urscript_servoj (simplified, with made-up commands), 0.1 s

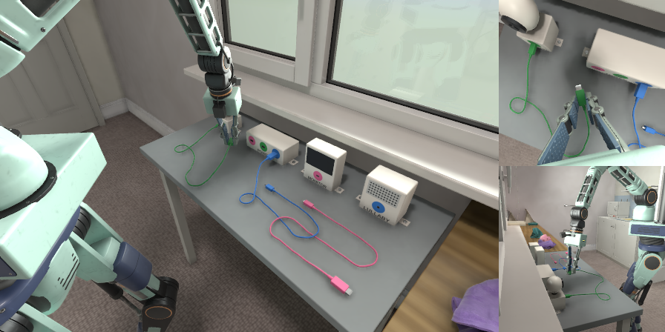R joints -44 53 15 98 -20 19 -7, 334 474 79, 5 21 -98, 98 -22 0, 18. Torso joints 412. Base. Camera 423 -321 578, -3 79 -61, 100 0 -5
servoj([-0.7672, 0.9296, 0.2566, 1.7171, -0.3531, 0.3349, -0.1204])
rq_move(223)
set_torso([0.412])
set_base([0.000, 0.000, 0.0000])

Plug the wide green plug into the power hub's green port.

servoj([-0.7930, 0.9141, 0.1877, 1.7415, -0.3024, 0.3104, -0.0078])
rq_move(255)
set_base([0.000, 0.000, -0.0001])
